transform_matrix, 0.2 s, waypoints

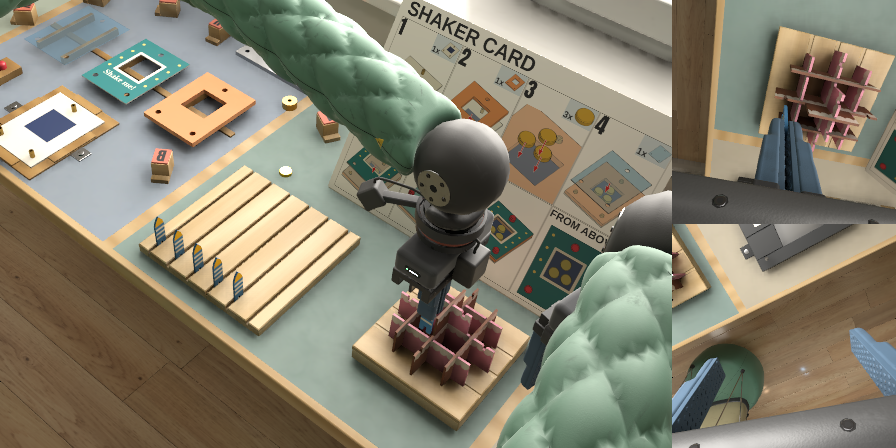R 633 -577 283, 0 0 -100, 0 -100 0, 110. L 692 -344 154, 0 1 -100, 98 22 0, 3. Camera 223 -719 903, 45 52 -73, 79 -61 5
right matrix: 1.000 0.000 -0.001 0.633 0.000 -1.000 0.001 -0.577 -0.001 -0.001 -1.000 0.283; gripper: 0.110
left matrix: -0.218 0.976 -0.002 0.692 0.976 0.218 0.006 -0.344 0.006 0.000 -1.000 0.154; gripper: 0.003

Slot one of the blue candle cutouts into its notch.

right matrix: 1.000 0.000 -0.002 0.634 0.000 -1.000 0.002 -0.577 -0.002 -0.002 -1.000 0.283
left matrix: -0.219 0.976 -0.001 0.693 0.976 0.219 0.002 -0.343 0.003 -0.001 -1.000 0.127; gripper: 0.000
